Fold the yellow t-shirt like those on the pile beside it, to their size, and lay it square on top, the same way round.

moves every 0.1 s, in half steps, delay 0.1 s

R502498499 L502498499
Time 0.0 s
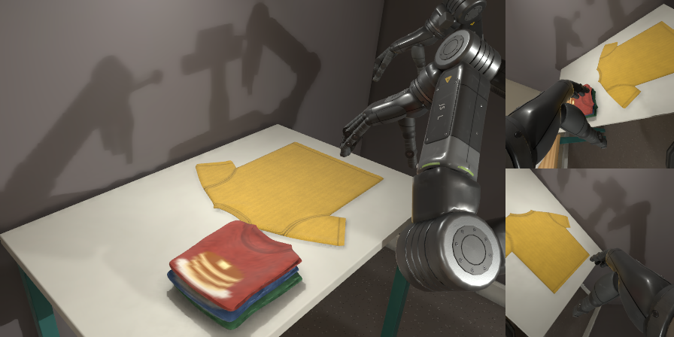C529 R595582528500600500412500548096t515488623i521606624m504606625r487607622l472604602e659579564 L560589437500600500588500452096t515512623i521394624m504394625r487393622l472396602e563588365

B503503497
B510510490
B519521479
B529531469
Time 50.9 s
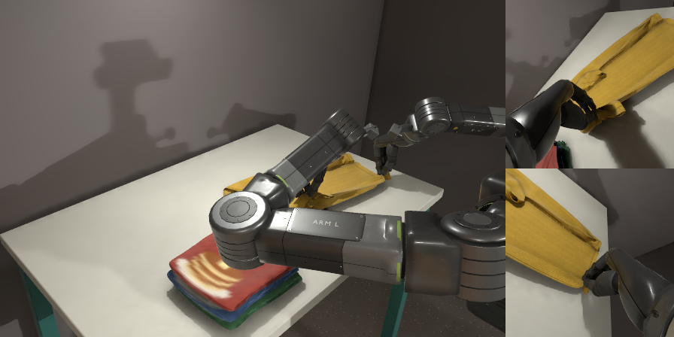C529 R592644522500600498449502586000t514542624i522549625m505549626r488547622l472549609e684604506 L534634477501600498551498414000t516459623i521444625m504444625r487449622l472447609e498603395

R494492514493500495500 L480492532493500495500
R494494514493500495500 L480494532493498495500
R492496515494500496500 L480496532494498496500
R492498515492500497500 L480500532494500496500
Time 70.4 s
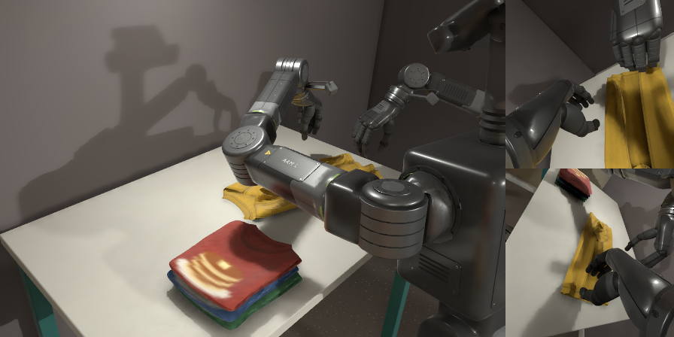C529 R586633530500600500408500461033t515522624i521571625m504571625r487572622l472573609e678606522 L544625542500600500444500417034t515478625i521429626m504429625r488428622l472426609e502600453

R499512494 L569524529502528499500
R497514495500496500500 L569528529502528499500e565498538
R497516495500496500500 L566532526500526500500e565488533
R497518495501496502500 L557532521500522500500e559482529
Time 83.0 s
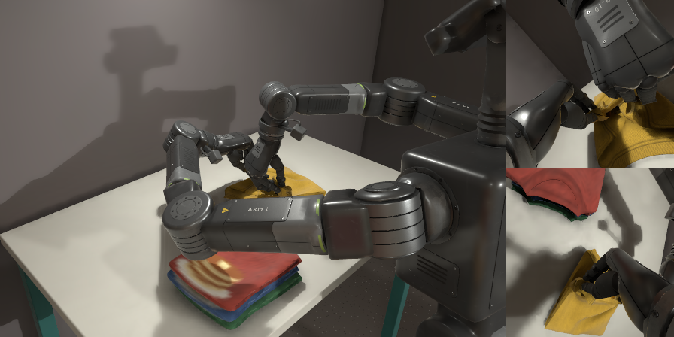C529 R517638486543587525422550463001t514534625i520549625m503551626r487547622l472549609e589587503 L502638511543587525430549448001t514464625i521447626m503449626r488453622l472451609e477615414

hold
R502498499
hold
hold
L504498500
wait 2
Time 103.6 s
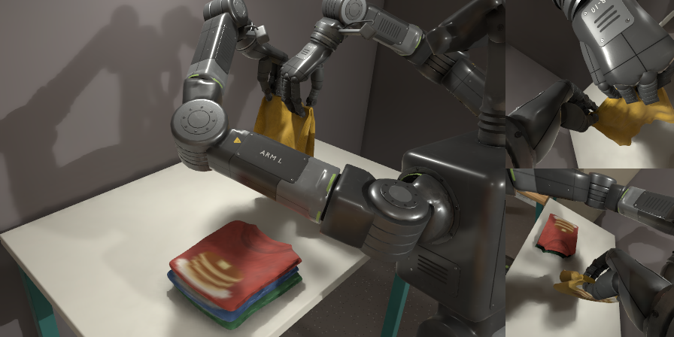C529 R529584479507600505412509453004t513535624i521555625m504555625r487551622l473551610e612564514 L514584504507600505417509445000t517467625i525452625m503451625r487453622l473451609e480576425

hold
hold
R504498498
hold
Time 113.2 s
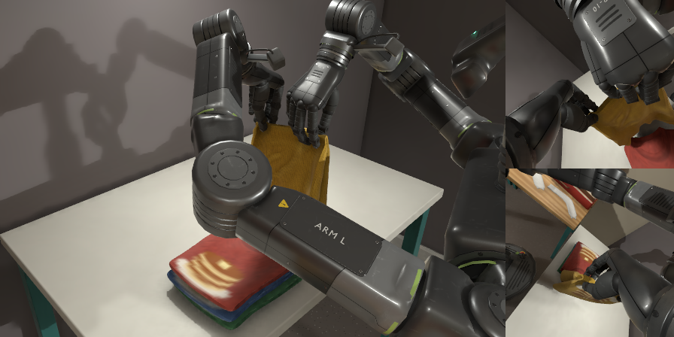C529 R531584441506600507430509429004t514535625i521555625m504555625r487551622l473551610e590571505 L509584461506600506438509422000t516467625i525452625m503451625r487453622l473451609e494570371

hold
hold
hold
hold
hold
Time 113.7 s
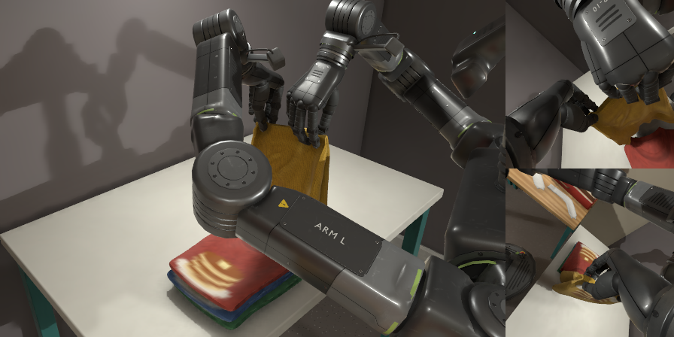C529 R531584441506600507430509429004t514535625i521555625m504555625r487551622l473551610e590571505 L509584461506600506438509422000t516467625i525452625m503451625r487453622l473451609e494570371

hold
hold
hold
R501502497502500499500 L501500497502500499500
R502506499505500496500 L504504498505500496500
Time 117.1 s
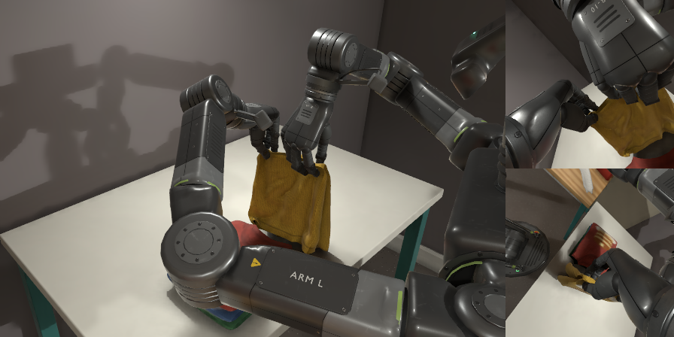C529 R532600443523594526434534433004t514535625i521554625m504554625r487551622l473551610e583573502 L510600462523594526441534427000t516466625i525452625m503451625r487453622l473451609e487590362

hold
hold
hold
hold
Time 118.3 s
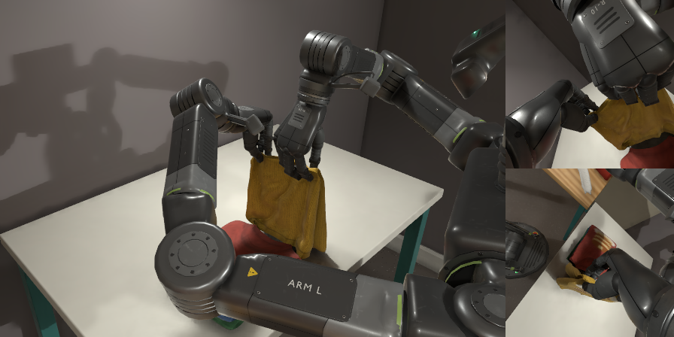C529 R528600439524594526434535434004t514535625i521554625m504554625r487551622l473551610e579571499 L507600458523594527441535427000t516466625i525452625m503451625r487453622l473451609e485592358

R479502475 L479502475502500499500
R478504473504500498500 L478500473504500498500
R478504473 L477502471
R477504471504500498500 L477504471501502497500
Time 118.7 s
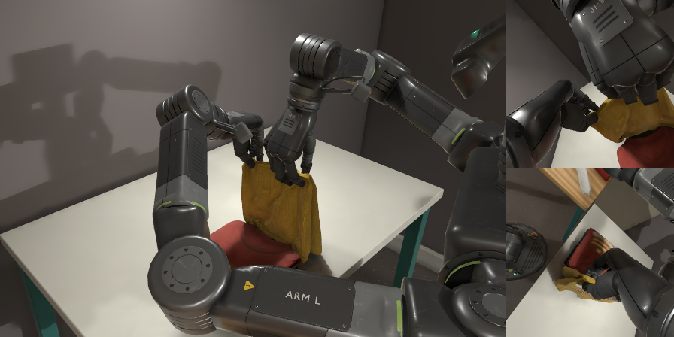C529 R524601434525593528434537434004t514535625i521554625m504554625r487551622l473551610e573570495 L502601453524593528442537427000t516466625i525452625m503451625r487453622l473451609e484594353

R477506471 L475506472501502497500
R477508471501500497500 L476510474504500498500
R475512472503500496500 L475512472504500498500
R475512472 L477512471503500496500e496510473
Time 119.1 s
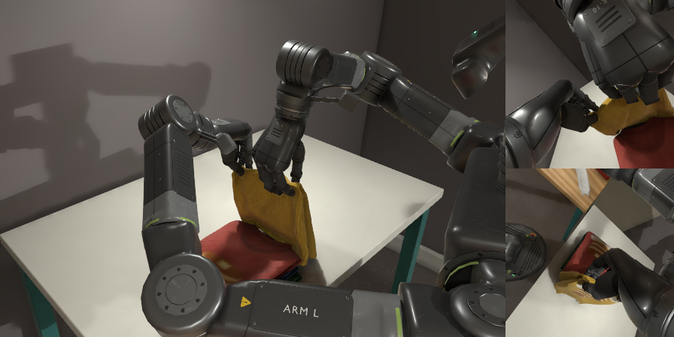C529 R518603428527592529435539435004t514535625i521554625m504554625r487551622l473551610e565570488 L496603447526592529442539428000t516466625i525452625m503451625r487453622l473451609e483598347

R477514471504500498500 L477512471503500496500
R478514473504500498500 L478514473504500498500
R478516473504500498500e474496470 L478516473504500498500
R479516475504500498500 L477516476503500496500
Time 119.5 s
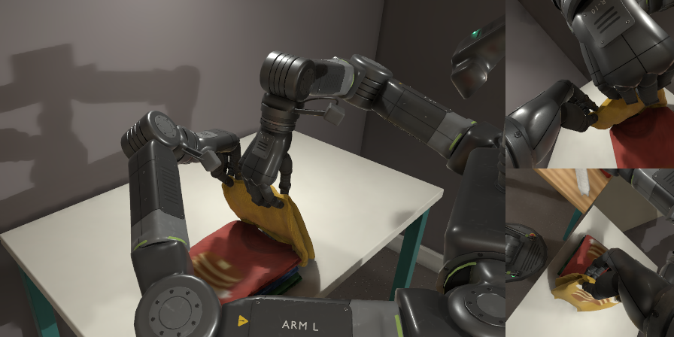C529 R513606422528591532436542436004t514535625i521554625m504554625r487551622l473551610e559570482 L491607441528591532443542429000t516466624i525452625m503451625r487453622l473451609e482601342

R480516476 L479516475
R482516477501500497500 L482516476501500497500
R483516479501500497500 L483516479504500498500
R485516478504500498500 L484514481
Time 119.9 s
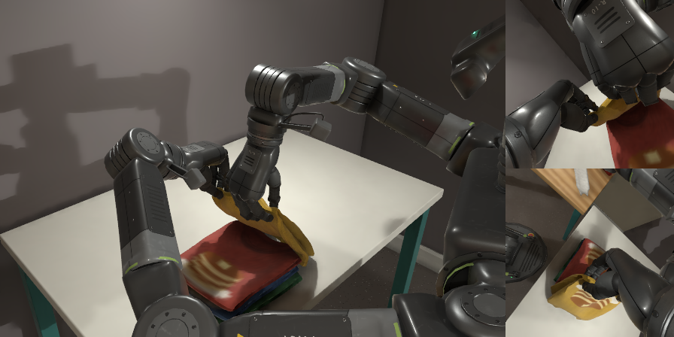C529 R508610418530590533436544437004t514535625i521554625m504554625r487551622l473551610e555570478 L487610437530590533444544430000t516466624i525452625m503451625r487453622l473451609e482603339

R487514482 L487514482502500499500
R490512483502500499500 L488514484
R489510487502500499500 L489512487501500497500
R492510488 L493508490
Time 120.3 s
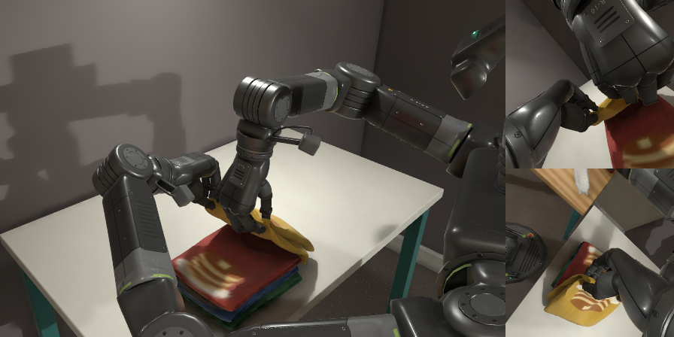C529 R505613414531589534437546438004t514535625i521554625m504554625r487551622l473551610e552571473 L483613433531589534445546431000t516466624i525452625m503451625r487453622l473451609e483606336

L497504495
hold
hold
hold
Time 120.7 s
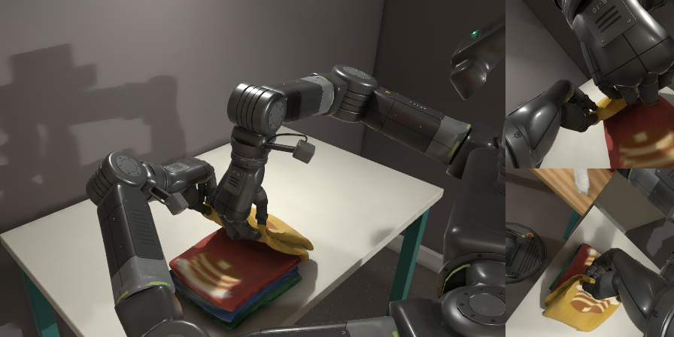C529 R504615412531588535437547438004t514535625i521554625m504554625r487551622l473551610e550572472 L482615432532588535445547431000t516466624i525452625m503451625r487453622l473451609e483607335

hold
R503498501
R504498503 L504498503
hold
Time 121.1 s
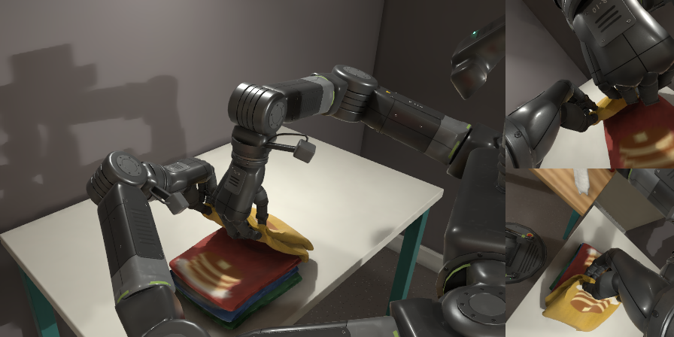C529 R504615412531588535437547438004t514535625i521554625m504554625r487551622l473551610e551572472 L482615432532588535445547431000t516466624i525452625m503451625r487453622l473451609e483607335

hold
L503496501
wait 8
R501500497 L501502497
R497504493502500499500 L497506493502500499500
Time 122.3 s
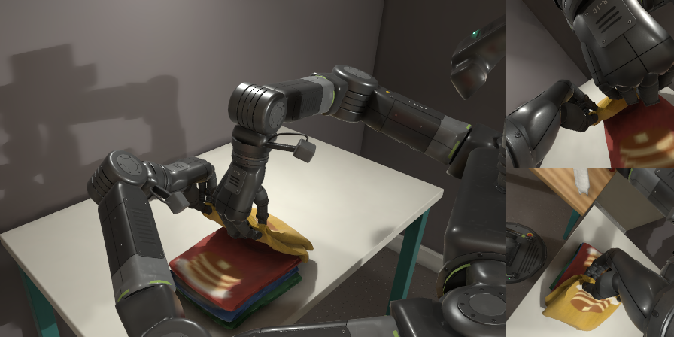C529 R504615412531588535437547438004t514535625i521554625m504554625r487551622l473551610e551572472 L482615432532588535445547431000t516466624i525452625m503451625r487453622l473451609e483607335

R493510490 L492508488
R491512486501500497500 L489510487502500499500
R490512485501500497500 L490512485502500499500
R490514483502500499500 L490516483504500498500e500506487
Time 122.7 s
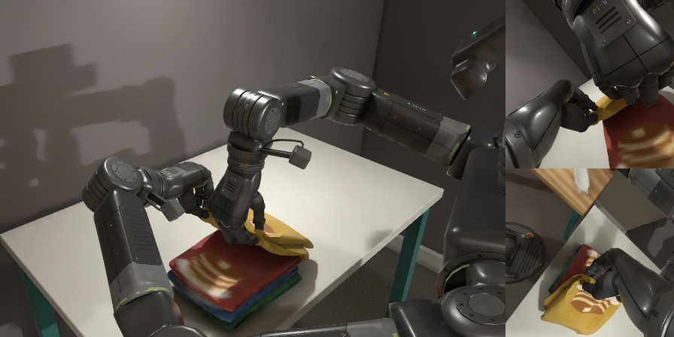C529 R502617410532588536438548438004t514535625i521554625m504554625r487551622l473551610e549573469 L480616430532588536445548431000t516466624i525452625m503451625r487453622l473451609e483608334

R488516484502500499500 L487516482
R487518482504500498500 L484518481502500499500
R484518481 L484520481501500497500
R483520479502500499500 L485522478503500496500
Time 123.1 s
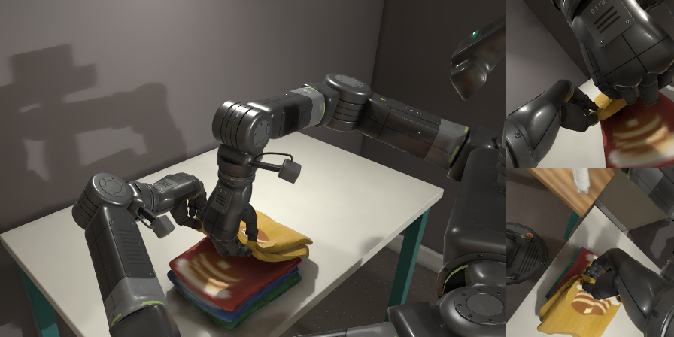C529 R499620407534587537439550439004t514535625i521554625m504554625r487551622l473551610e546575464 L477620426533587537446550432000t516466624i525452625m503451625r487453622l473451609e483610330

R485522478502500499500 L486520480
R486522480504500498500e487506469 L486520480502500499500
R487520482 L484520481502500499500
R487518482502500499500 L485520483502500499500
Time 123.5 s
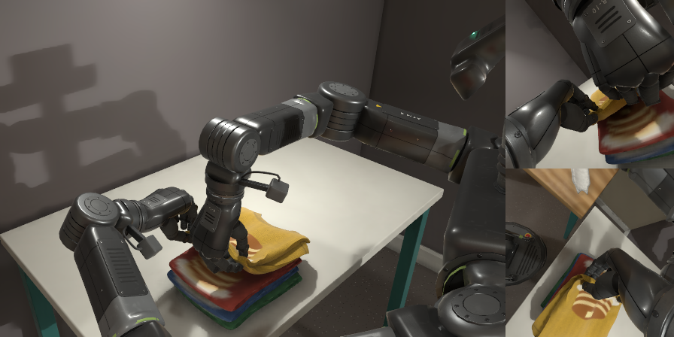C529 R495626402535585539440553440004t514535625i521554625m504554625r487551622l473551610e542577457 L473626422535585539447552433000t516466624i525452625m503451625r487453622l473451609e484614328

R488518484502500499500 L488518484502500499500
R489518486 L490518485501500497500
R489516487502500499500 L490516485
R492514488 L492514488
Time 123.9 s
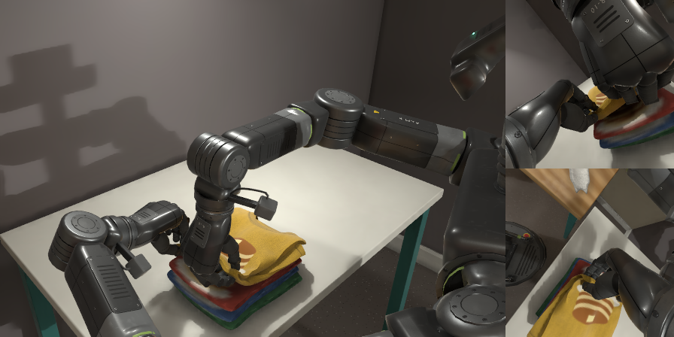C529 R492629399536584540440554441004t514535625i521554625m504554625r487551622l473551610e541578453 L471629418536584540448554434000t516466624i525452625m503451625r487453622l473451609e485615327

R495512489 L493512490500500500500m502506497
R496508491 L495508494
L498504496
L499500498500500500500
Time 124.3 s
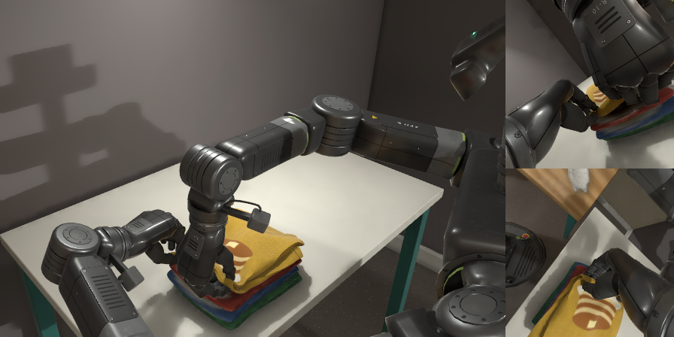C529 R490632397536584541440554441004t514535625i521554625m504554625r487551622l473551610e539580449 L469632416536584540448554434000t516466624i525452625m504450626r487453622l473451609e485616326

R503498501 L502500499
hold
hold
hold
R499498498500502500500 L502498499
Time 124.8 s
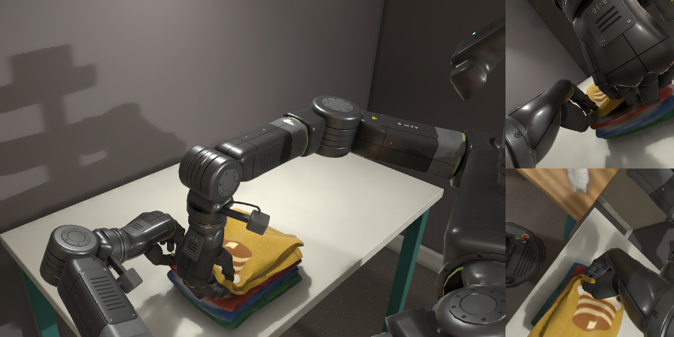C529 R490633396536584541440554441004t514535625i521554625m504554625r487551622l473551610e539580449 L468632416536584541448554434000t516466624i525452625m505450626r487453622l473451609e485617326

R498498496 L498500496500502500500
R497498495 L497500495
R497498495500502500500 L497500495
R497500493 L497500495500502500500
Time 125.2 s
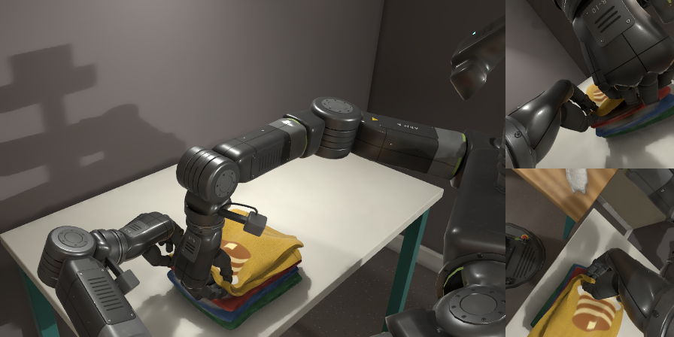C529 R489633395537584540440554442004t514535625i521554625m504554625r487551622l473551610e539581447 L468633415537584540448555435000t516466624i525452625m505450626r487453622l473451609e485616326

R498502492 L497502493
R497502495500502500500 L497504495
R498502496 L498504496498502501500
R498504496 L498506496m500508496
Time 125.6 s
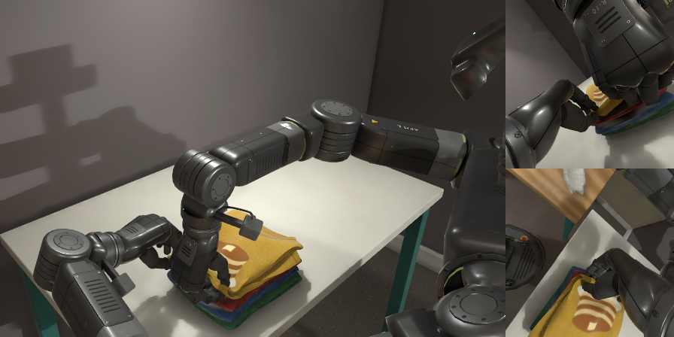C529 R488633394537584540439554442004t514535625i521554625m504554625r487551622l473551610e539581445 L467633414538583541447555435001t516466625i525452625m505449626r487453622l473451609e485617327

R498506496 L499508498
R499506498 L501510497
R502504499 L501510497
hold
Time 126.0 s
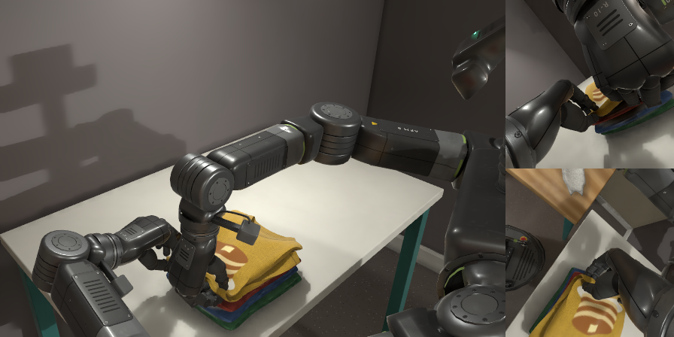C529 R488635393537584540439554442004t514535625i521555625m504555625r487551622l473551610e538582444 L467634414538583540447555436001t516467625i525452625m505449626r487453622l473451609e485617327

hold
R501500502
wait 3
Rt503518494i499492498m500498499r500501500l499503501 Lt501481494i495508497m500504498r500496501l499497501
Rt501500499i500508501m500512501r499512501l497513503 Lt500499499i496492502m499488501r499486502l496486503
Rt501479501i500522501m500526501r499530501l498531501 Lt499519500i497472502m499471501r499468502l498469502
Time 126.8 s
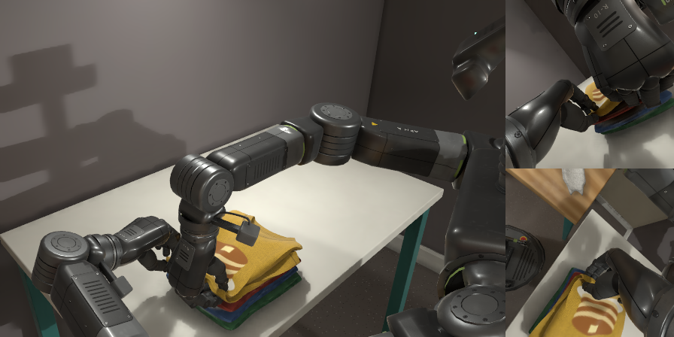C529 R487635394537584540439555442004t514535625i521555626m504555625r487551622l473551610e538582444 L466634414538583540447555436001t516467625i525451625m505449626r487452622l473451610e485617327

Rt501471500i500526500m500530501r500533499l501531499 L503506501t500527500i500463500m500468500r500467500l501465499
Rt501469499i499522499m500522499r501524498l502523497 Lt500527499i498467497m500475498r501478499l503476497
Rt500484499i500514499r501511498l502512498 Lt500514499i498480496m500485497r502491498l502488497
R504496500t500495499i500507499 Li498495499m500495499r501494498l501495499
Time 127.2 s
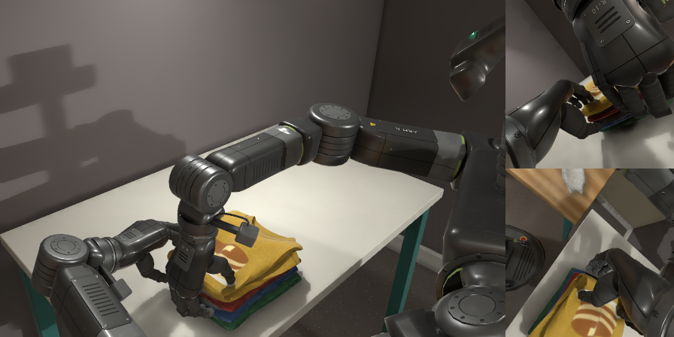C529 R487635394538584540439555442061t515507625i521582626m504586626r487585622l472585610e538582444 L466635414538584540447555435061t516491624i522414626m504416625r487418623l472415610e485617327

Rt500501500l501503499 Li500501500m500499500
Rt500502500 Li500503501
Lt500499500
Rm500499500
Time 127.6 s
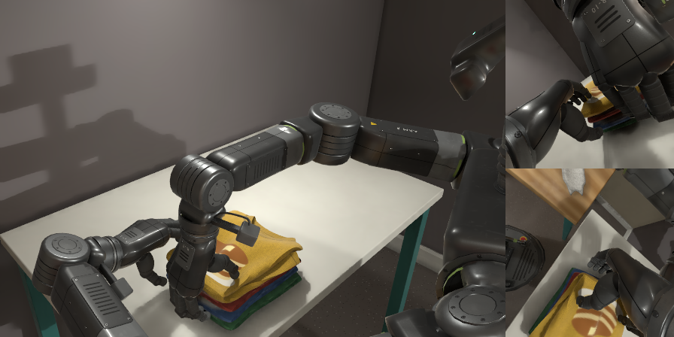C529 R487635393537584540439554442066t515506624i521587625m504587625r487587622l473589609e538582444 L466635414538584540447554435066t515494624i521413625m504413625r488413621l472411609e485617327

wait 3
L503496501
R503496501
hold
L502496499
hold
R502496499
L503496501
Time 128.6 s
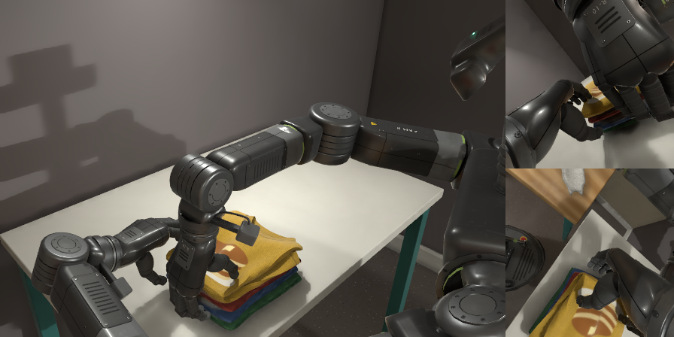C529 R487635393537584540439554442065t515507624i521587625m504587625r487587622l473589609e538582444 L466635414538584540447554435065t515493624i521413625m504413625r488413621l472411609e485617327

hold
R503496501 L502494499
R502494499
R499494498 L499496498
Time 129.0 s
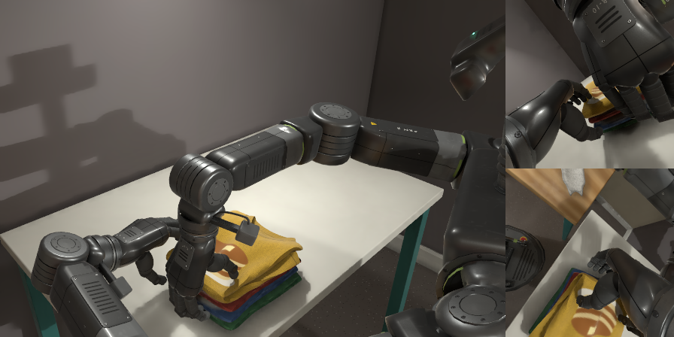C529 R487634393538584540439555442065t515507624i521587625m504587625r487587622l473589609e538582444 L466634413538584540447554435065t515493624i521413625m504413625r488413621l472411609e485617327

R498496496 L498496496
R498496496 L497494495
R497496495 L497494495
R497494495 L497494495
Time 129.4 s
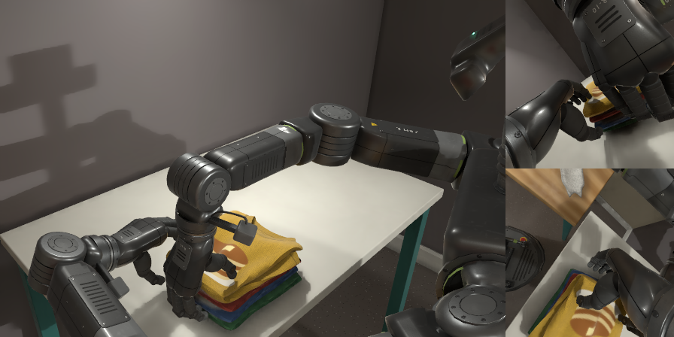C529 R486634392538584540439555442065t515507624i521587625m504587625r487587622l473589609e538582442 L465634413538584540447555435065t515493624i521413625m504413625r488413621l472411609e485616327

R497494495 L497494495
R498492496 L497492495e497490499
R498490496 L498492496
R501486497499500503500 L499488498499500503500
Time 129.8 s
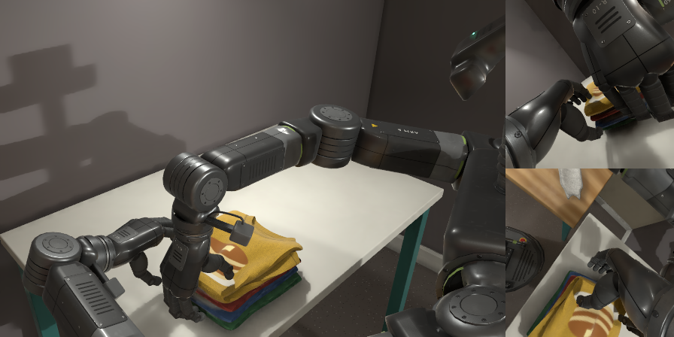C529 R485633391538584540439555442065t515507624i521587625m504587625r487587622l473589609e538581440 L464633411538584540447554435065t515493624i521413625m504413625r488413621l472411609e485615326

R501482497497500504500 L502482499497500504500
R500478500495502504500 L502474499495500507500
R500472500492502506500 L502472499493500508500
R502468499491500509500e506480517 L502468499493500508500
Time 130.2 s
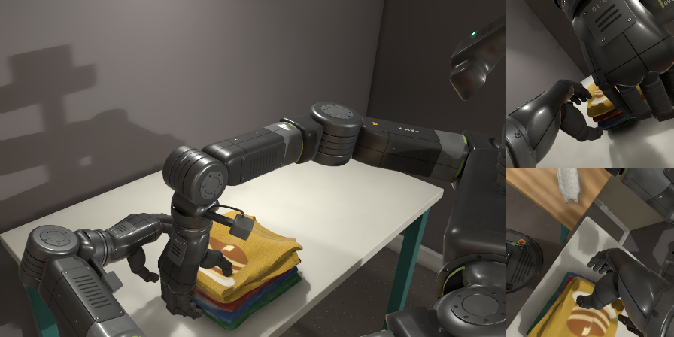C529 R485630391536585538438552442065t515507624i521587625m504587625r487587622l473589609e538580441 L463630411536585538445552434065t515493624i521413625m504413625r488413621l472411609e484613326

R502466499491500509500 L502466499492500506500
R503466501493500508500 L502464499491500509500
R503466501491500509500 L502466499491500509500
R503464501491500509500 L502464499491500509500
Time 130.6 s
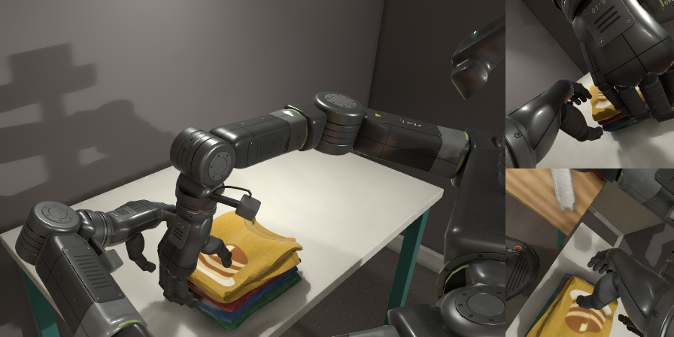C529 R484624390531589533435545439065t515507624i521587625m504587625r487587622l473589609e539577445 L463624410531589533443545431065t515493624i521413625m504413625r488413621l472411609e483608327

R503466501491500509500e509480518 L503466501491500509500
R504468500493500508500e510476515 L503468501491500509500
R503470501493500508500e509478514 L504470500492500506500
R503474501492500506500e505486511 L504472500492500506500
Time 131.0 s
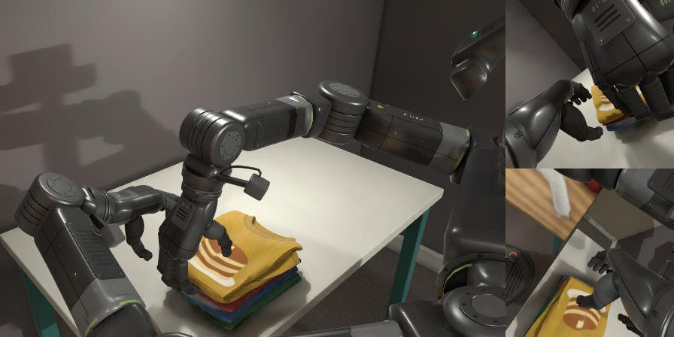C529 R484617390525593527432537436065t515507624i521587625m504587625r487587622l473589609e541572449 L463618410525593527440537429065t515493624i521413625m504413625r488413621l472411609e482603328

R503474501494500505500 L503474501495500507500
R504482500495500504500 L503482501495500504500
L503488501
R503496501
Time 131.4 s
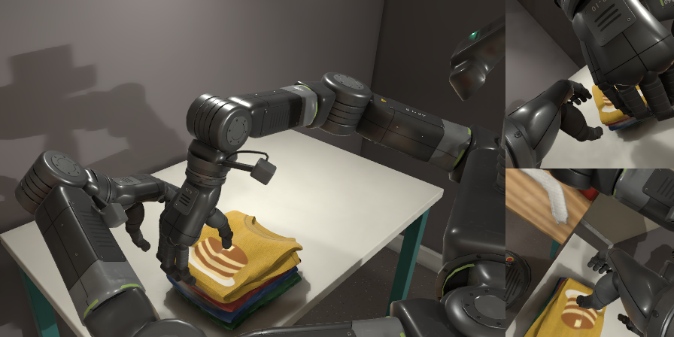C529 R484613390521595523431532435065t515507624i521587625m504587625r487587622l473589609e542570451 L463613410521595523439531427065t515493624i521413625m504413625r488413621l472411609e482599329

hold
hold
R506496504500494500500t500498500i500502500m500503500r500503500l500502500 L503498505t500496500i500503500m500503500r500503500l500501500
R511492508500490500500t500492500i500508500m500508500r500508500l500506498 L503498510498500501500t500490500i500509500m500508500r500509500l500507500
R516490510499486498500t500487500i500510500m500514500r500514500l499511496e504496509 L502498513496500502500t500487500i500512500m500512500r500512500l500511500
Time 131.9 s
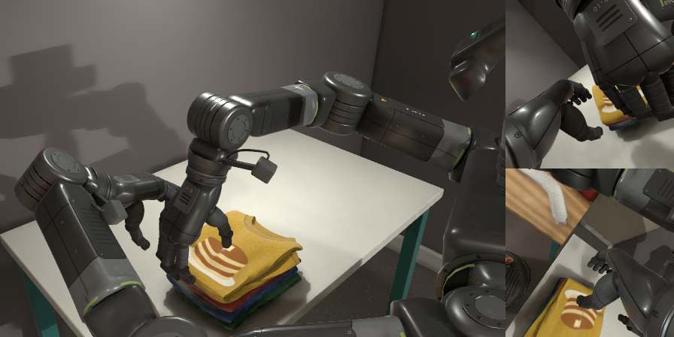C529 R484613390521595524433531433067t515506624i521588625m504588625r487588622l473591609e543570452 L462613410522595523439531427062t515491624i521415625m504414625r488414621l472412609e482599330

R517488512499484498500t500483499i500513500m500517500r500517500l499513494e507490510 L501498515495500503500t500488500i500512500m500512500r500512500l500511500
R519488511500482500500i500509500e507486510 L502498517t500490500i500512500m500512500r500512500l500510500
R519490513500480500500i500506499e506492513 L502498519496500500500t500491500i500511500m500512500r500511500l500511500
R522490514501478497500i500504499e507498514 L501500520494500501500t500492500i500505500m500505500r500505500
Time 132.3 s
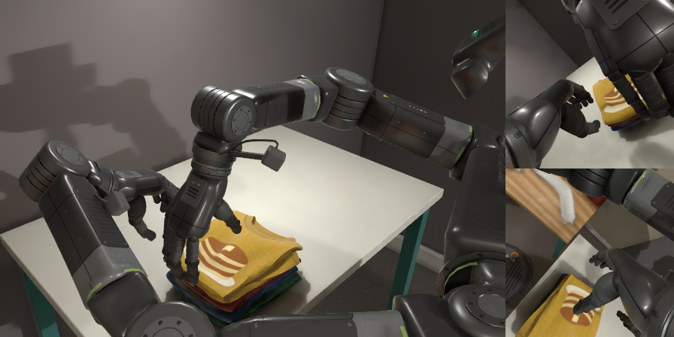C529 R487611392519595525440531427096t515489623i521602625m503605625r487605622l472603603e544568454 L462613413521596520438529427036t515479624i521428625m504427625r488428621l472424610e482597333

R522488514501478497500 L502498523494500501500t500498500i500504500m500505500r500504500
R523490516502476499500 L502500523494500501500t500498500m500502500
R526492516502474499500e506494513 L503500525494498501500m500501500
R527492518501472497500e511484514 L503502525493498503500t500492498i500505499m500502499
